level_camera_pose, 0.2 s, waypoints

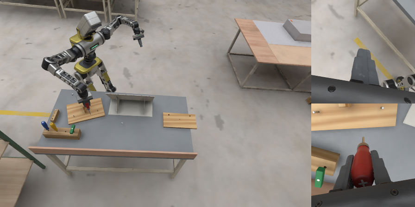R -444 1202 857, 0 100 0, 86 0 51, 27. L -43 1127 1612, 35 82 -46, -80 0 -60, 0. Base. Camera 1437, 8 79 60, 100 -10 0
R389800464500600500586500551027 L489782653535582454420500440000 B500500500

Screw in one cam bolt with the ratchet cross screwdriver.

R392800465500600500585500553000 L489782652534582454420500440000 B500500486
